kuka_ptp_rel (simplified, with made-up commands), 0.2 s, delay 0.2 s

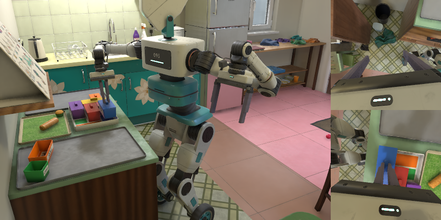R joints 77 76 -74 135 -87 80 -12, 338 -227 117, 9 25 -97, 94 -33 0, 13. L joints 126 122 -84 129 -84 115 -173, 225 499 221, 26 0 -97, 0 -100 0, 128. Torso joints 336. Base. Camera 1091 1087 675, -62 -68 -39, -73 68 -2

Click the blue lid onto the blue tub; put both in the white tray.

R: PTP_REL {A1 -1.58, A2 -0.09, A3 -0.99, A4 -0.19, A5 -2.03, A6 -1.50, A7 -0.14}
R: GRIP(0.0)
